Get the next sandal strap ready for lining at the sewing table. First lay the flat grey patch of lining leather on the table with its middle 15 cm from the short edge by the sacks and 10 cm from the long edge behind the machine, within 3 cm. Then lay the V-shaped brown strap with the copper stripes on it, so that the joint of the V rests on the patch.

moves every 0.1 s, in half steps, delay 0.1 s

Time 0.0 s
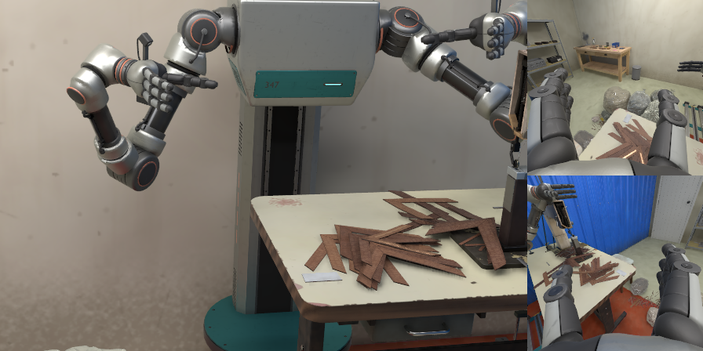C520 R466620692584507446446500416126t500425645i523574647m500574647r477574647e427688763 L600585678429507430431512571126t500576645i523426647m500426647r477426647e661646766

hold
Ri500503499r500503499
Ri500511495r500511495
Ri500517491r500517491
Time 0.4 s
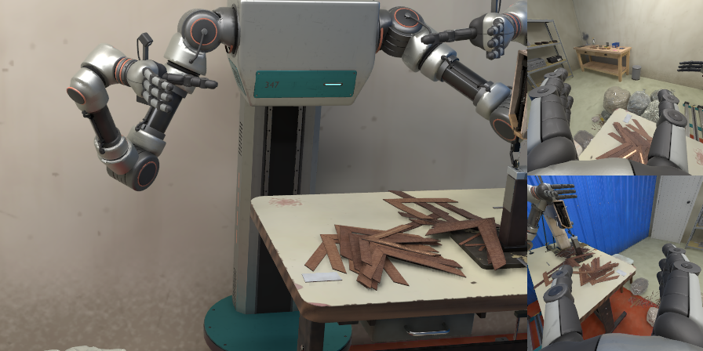C520 R466620692584507446446500416126t500425645i523575646m500574647r477575646e427688763 L600585678429507430431512571126t500576645i523426647m500426647r477426647e661646766

Ri500519489r500519489
Ri500514491r500514491
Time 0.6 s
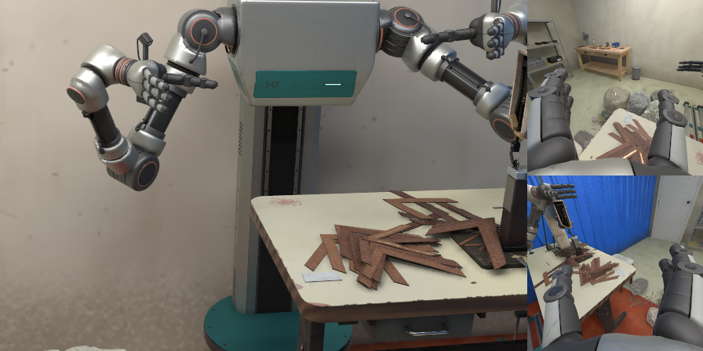C520 R466620692584507446446500416126t500425645i523585641m500574647r477585641e427688763 L600585678429507430431512571126t500576645i523426647m500426647r477426647e661646766

Ri500512491r500512491
Ri500509493r500509493
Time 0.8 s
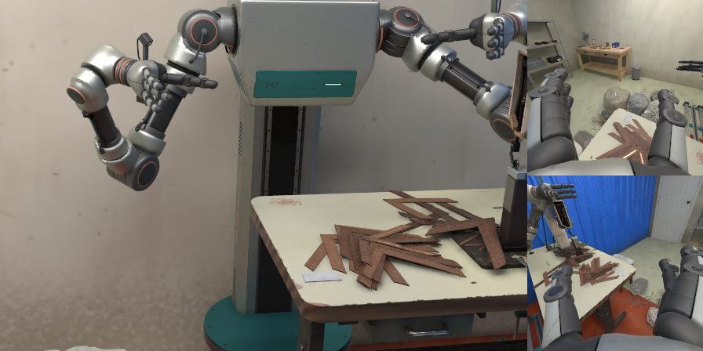C520 R466620692584507446446500416126t500424645i523594636m500574647r477594636e427688763 L600585678429507430431512571126t500576645i523426647m500426647r477426647e661646766

hold
Rt500501500i500504497r500504497
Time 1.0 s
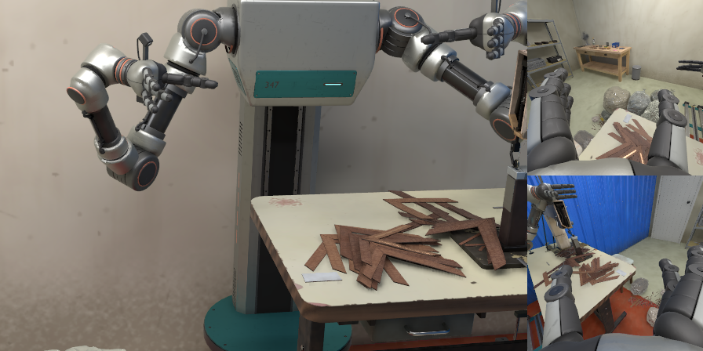C520 R466620692584507446446500416126t500424645i523600631m500574647r477600631e427688763 L600585678429507430431512571126t500576645i523426647m500426647r477426647e661646766

R507506494501498504500t500506500m500494500
R519516487502494508500t500512500m500489500
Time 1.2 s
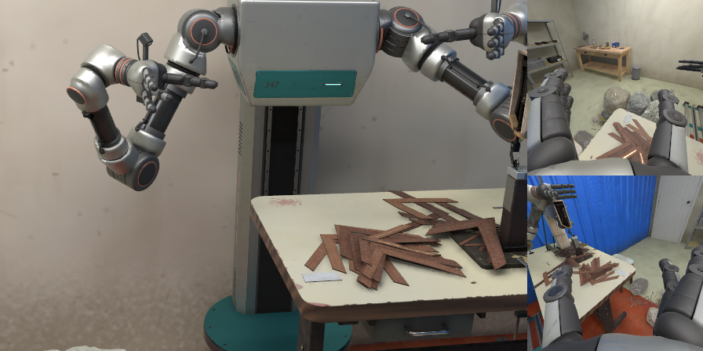C520 R466620692584507446446500416126t500425645i523602629m500574647r477602629e427688763 L600585678429507430431512571126t500576645i523426647m500426647r477426647e661646766

R533530475502490514500t500512500m500489500
R548544462503488520500t500510499m500490499
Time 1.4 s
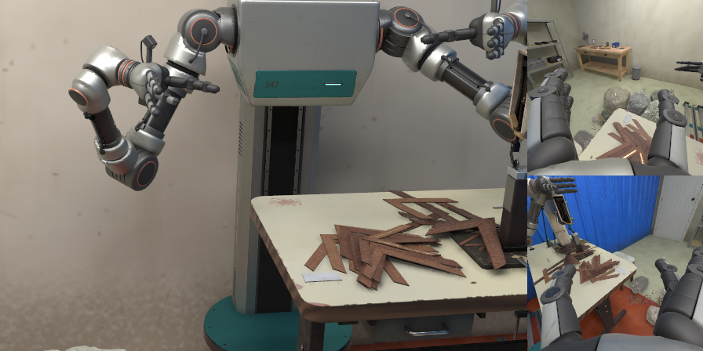C520 R469622690585511449448498414116t500432646i523603629m500566647r477603629e427687762 L600585678429507430431512571126t500576645i523426647m500426647r477426647e661646766

R559552456505484526500t500508499m500489499
R563558450503482528500t500506500m500489500
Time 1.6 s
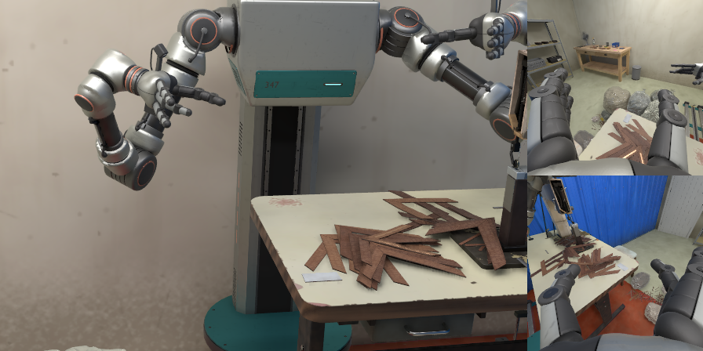C520 R475628685586519453453495412104t500438645i523603629m500560647r477603629e426686759 L600585678429507430431512571126t500576645i523426647m500426647r477426647e661646766

R567560447504482530500t500506500m500488500e503478450
R569560449506482530500t500506500m500487497e509476442
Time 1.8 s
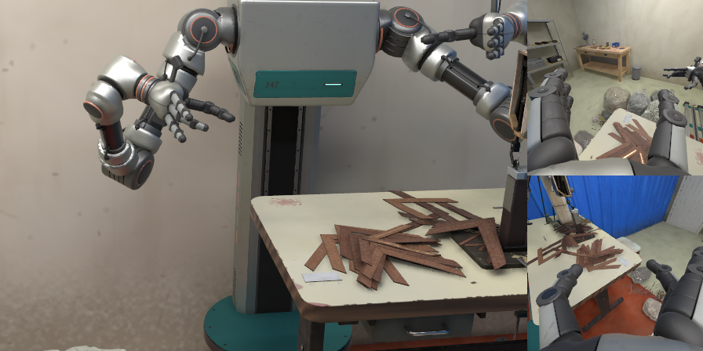C520 R482634680587529460461492408094t500441645i523603629m500553647r477603629e425684755 L600585678429507430431512571126t500576645i523426647m500426647r477426647e661646766

R569560449506482530500t500507500m500488494e511474439
R567560449504482530500t500508500m500487488e517472438
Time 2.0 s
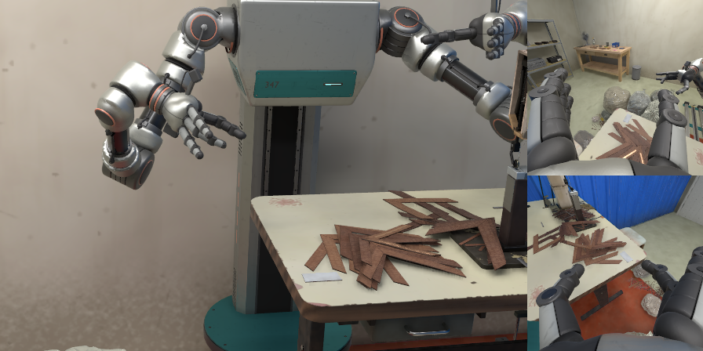C520 R490641674586539467468490406083t500444645i523603629m500545645r477603629e427681748 L600585678429507430431512571126t500576645i523426647m500426647r477426647e661646766

R567560449504482530500t500509500m500488487e524468436
R569560447504482530500t500509497m500491490e533466436
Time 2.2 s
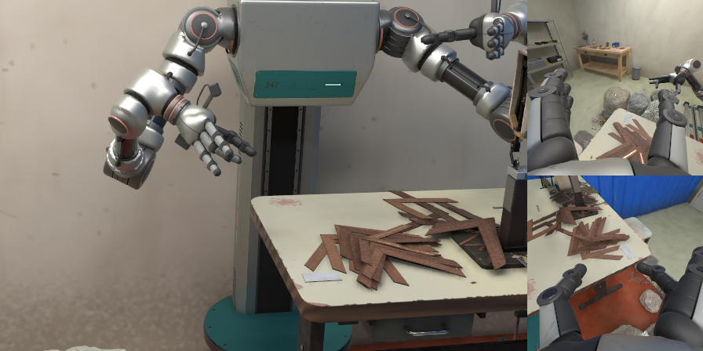C520 R497648669583549474477488403071t500448645i523603629m500536638r477603629e428679741 L600585678429507430431512571126t500576645i523426647m500426647r477426647e661646766

R571560448504482530500t500510494m500497495e540466433
R571560448504482530500t500510491m500498498e547464436
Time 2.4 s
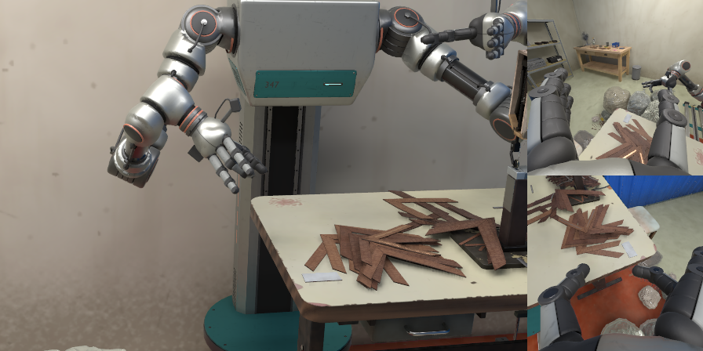C520 R505655663579559481485488402059t500453644i523603629m500530632r477603629e432675734 L600585678429507430431512571126t500576645i523426647m500426647r477426647e661646766

R571560448504484530500t500510488e555462436
R571560448504484530500t500510489e562458438
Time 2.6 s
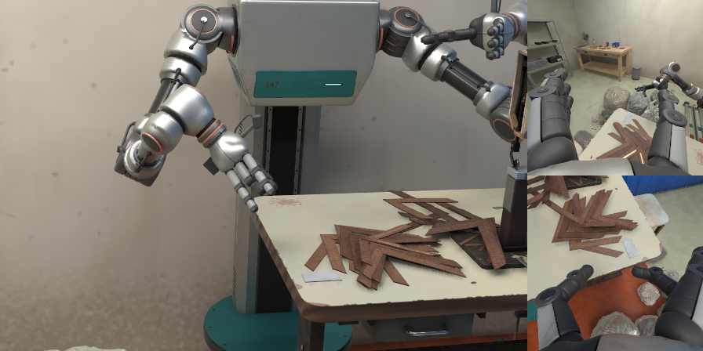C520 R512662657573567488494489401052t500460639i523603629m500530631r477603629e437671727 L600585678429507430431512571126t500576645i523426647m500426647r477426647e661646766

R571562448504482530500t500509498i500498502m500490497r500498502e569454438
R571560448504482530500t500496503i500500499m500499500r500500499e575448441
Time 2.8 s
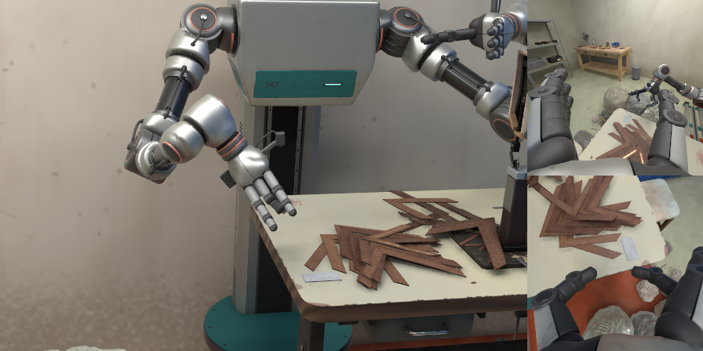C520 R520669652565575494502490400045t500466632i523603629m500529631r477603629e444667720 L600585678429507430431512571126t500576645i523426647m500426647r477426647e661646766

R566558452504482530500t500499499m500501500e577446449
R557556458501484529500t500500496e578446457
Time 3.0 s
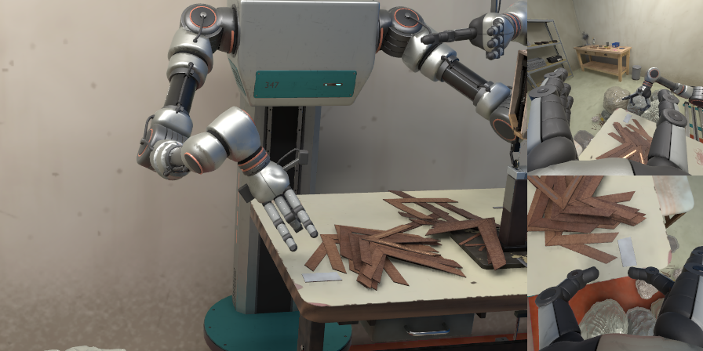C520 R527676646557582500510493401041t500466634i523602630m500525630r477602630e452661714 L600585678429507430431512571126t500576645i523426647m500426647r477426647e661646766

R543550468502488522500t500503496i500502498m500499499r500502498
R532538479500490516500t500507498i500501499m500488495r500501499
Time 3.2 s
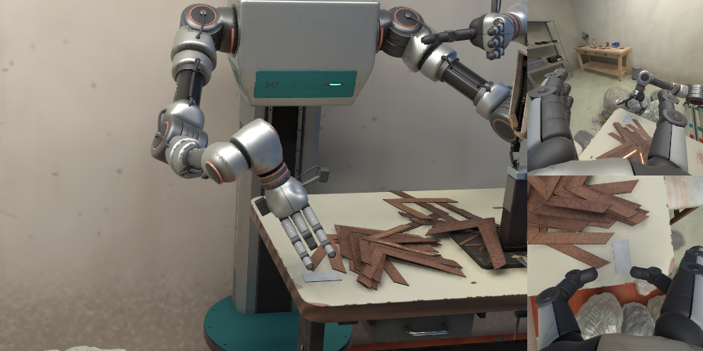C520 R533682642548587505517496402044t500467631i523599632m500528630r477599632e460655709 L600585678429507430431512571126t500576645i523426647m500426647r477426647e661646766

R520526489499494511500t500500499i500504497m500501500r500504497
R509518494500498506500t500504498i500503497m500499500r500503497
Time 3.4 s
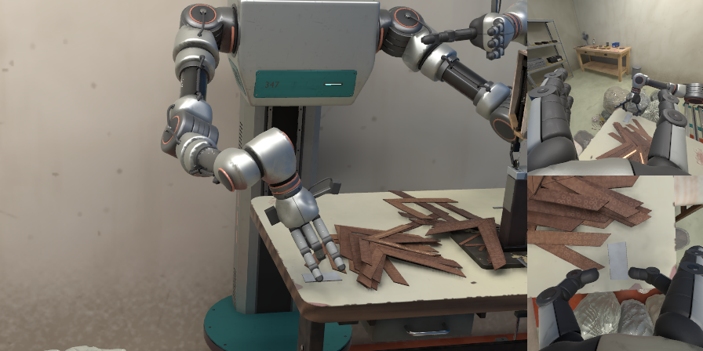C520 R535686641543590507521497402035t500470630i523598633m500523628r477598633e466651706 L600585678429507430431512571126t500576645i523426647m500426647r477426647e661646766

R501510498t500499499i500504496m500508503r500504496
hold
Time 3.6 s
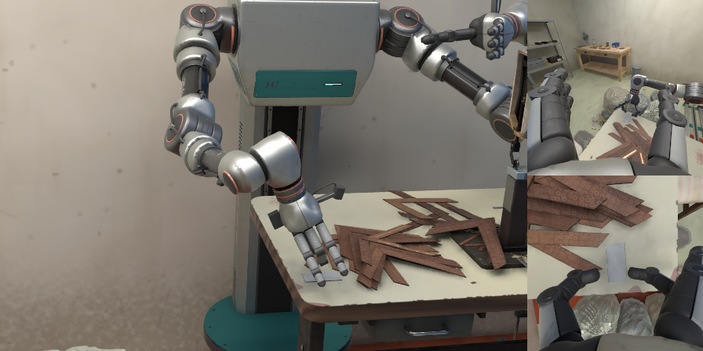C520 R536688640542591507521498402037t500470629i523601631m500525629r477601631e468649706 L600585678429507430431512571126t500576645i523426647m500426647r477426647e661646766

hold
hold
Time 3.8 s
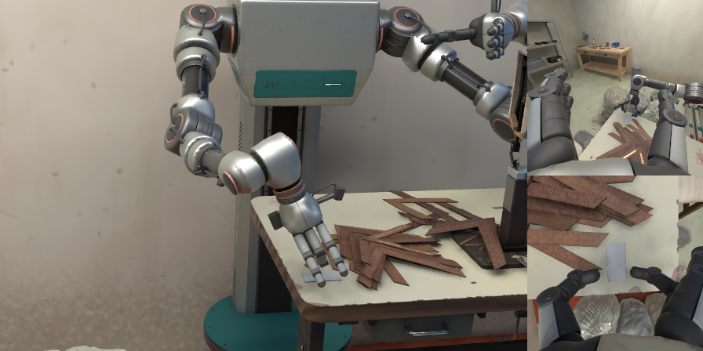C520 R536688640542591507521498402041t500470629i523602629m500528630r477602629e468649706 L600585678429507430431512571126t500576645i523426647m500426647r477426647e661646766

R502502499
R511514501
R519528503
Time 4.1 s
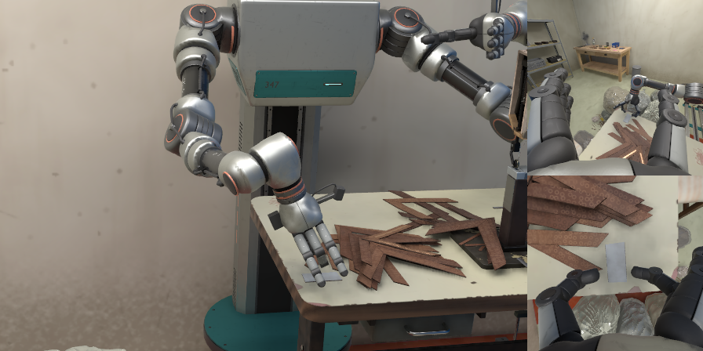C520 R536688640542591507521498402042t500469629i523602629m500529630r477602629e468649706 L600585678429507430431512571126t500576645i523426647m500426647r477426647e661646766

R519534503
R515530502
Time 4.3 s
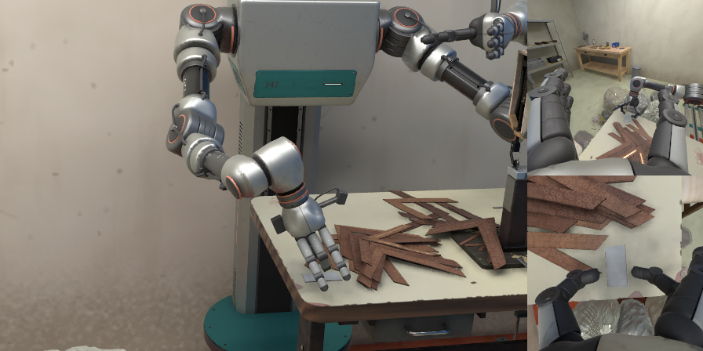C520 R538691640542591507521498402042t500469629i523602629m500529630r477602629e470650706 L600585678429507430431512571126t500576645i523426647m500426647r477426647e661646766

R508526500
R502520499
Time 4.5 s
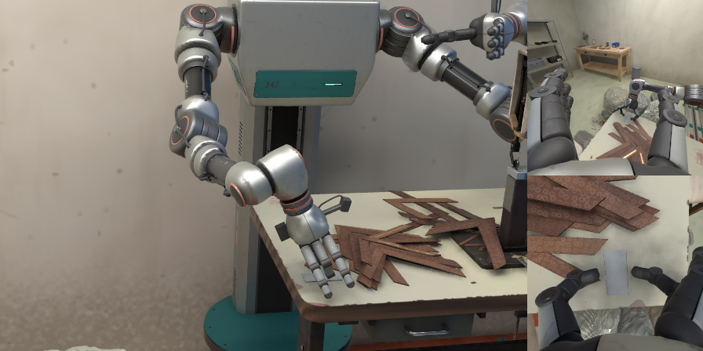C520 R540694641542591507521498402042t500469629i523602629m500529630r477602629e471651707 L600585678429507430431512571126t500576645i523426647m500426647r477426647e661646766

R500512500
Rr500499502
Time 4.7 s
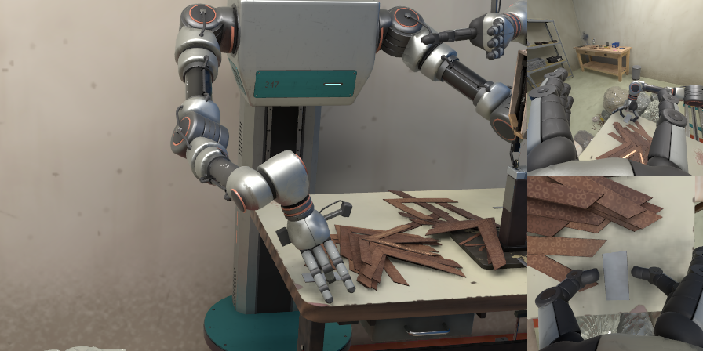C520 R540697641542591507521498402042t500469629i523602629m500529630r477603628e472651707 L600585678429507430431512571126t500576645i523426647m500426647r477426647e661646766

hold
hold
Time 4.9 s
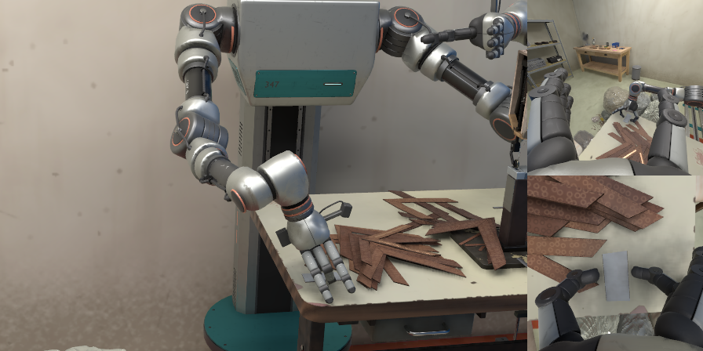C520 R540697641542591506521497402042t500469629i523602629m500529630r477604628e471652707 L600585678429507430431512571126t500576645i523426647m500426647r477426647e661646766

R499508498r500501500
R500510500r500500501
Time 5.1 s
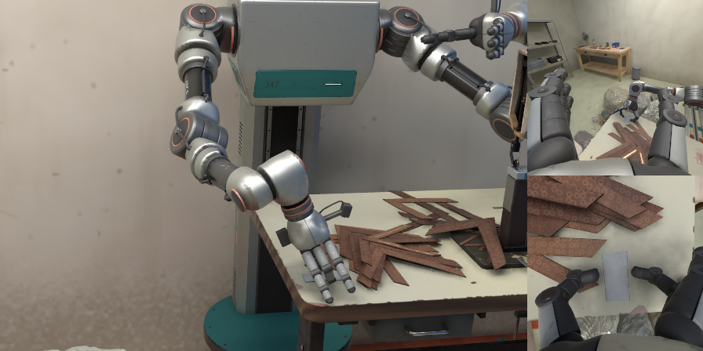C520 R540697641542591506521496402043t500469629i523602629m500529630r477603629e471652707 L600585678429507430431512571126t500576645i523426647m500426647r477426647e661646766

R500510500r500500499
Rr500498502
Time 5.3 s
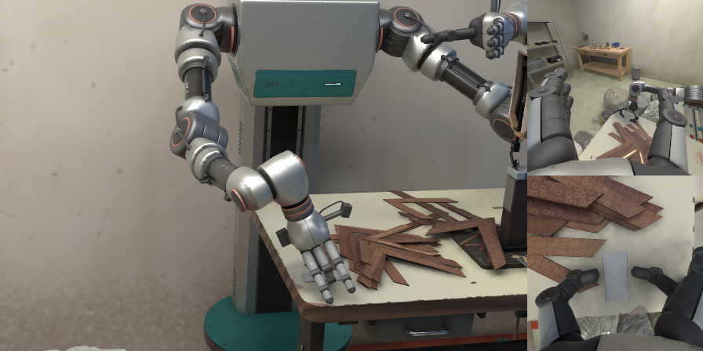C520 R540697641542591505521496402042t500469628i523602629m500529630r477604628e471652707 L600585678429507430431512571126t500576645i523426647m500426647r477426647e661646766

Rr500497502
Rt500499501r500496503
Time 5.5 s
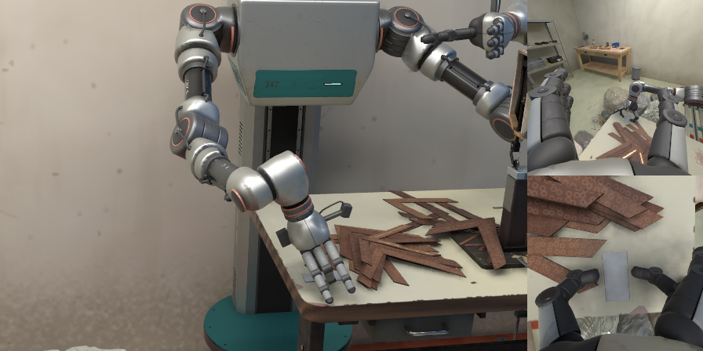C520 R540697641542591505521496402042t500469628i523602629m500529630r477603628e471652707 L600585678429507430431512571126t500576645i523426647m500426647r477426647e661646766

Rt500503501m500497500r500498501
Rt500505501m500495500r500499501
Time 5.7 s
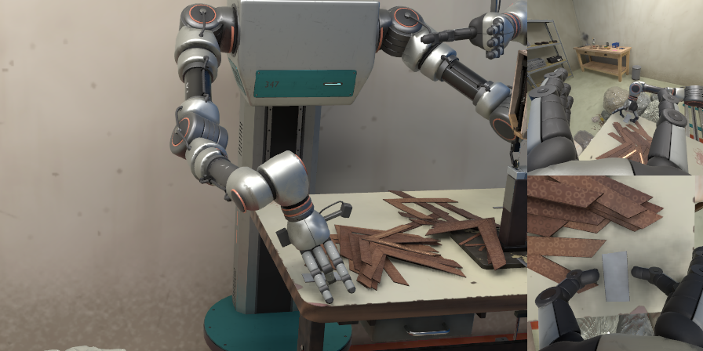C520 R540697641542591505521496402043t500469628i523602629m500529630r477603628e471652707 L600585678429507430431512571126t500576645i523426647m500426647r477426647e661646766

hold
Rt500504501m500495500
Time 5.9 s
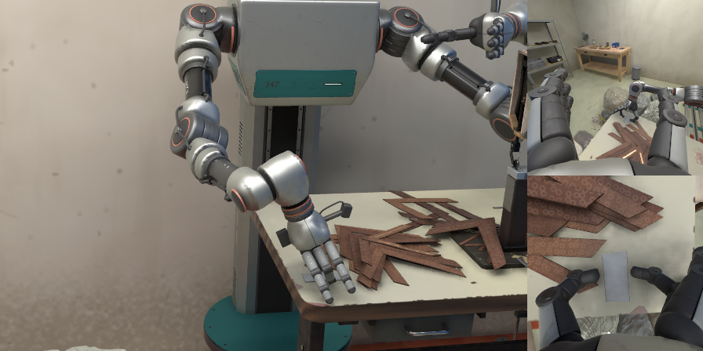C520 R540697641542591506521496402039t500471628i523602629m500527630r477604627e471652707 L600585678429507430431512571126t500576645i523426647m500426647r477426647e661646766

Rt500503501m500495500
Rm500495500
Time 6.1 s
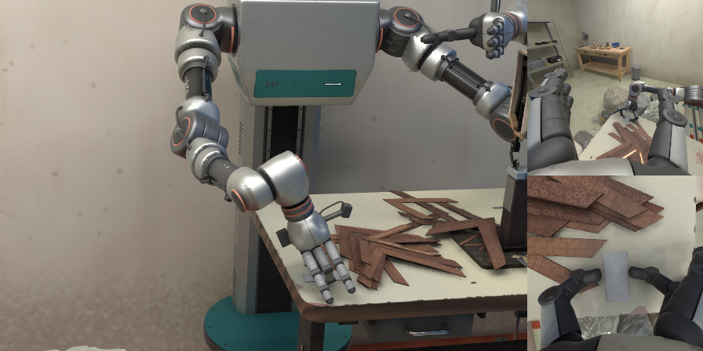C520 R540697641542591506521497402034t500473628i523602629m500525630r477604627e471652707 L600585678429507430431512571126t500576645i523426647m500426647r477426647e661646766

Rt500503500m500495500
Rt500503500m500495500
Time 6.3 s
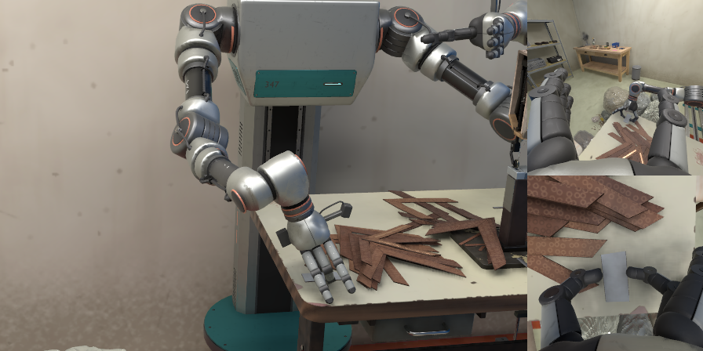C520 R540697641542591506521497402030t500474629i523602629m500522630r477604627e471652707 L600585678429507430431512571126t500576645i523426647m500426647r477426647e661646766

Rt500500499i500499501m500498499
Rt500501499i500496503m500494497r500494505
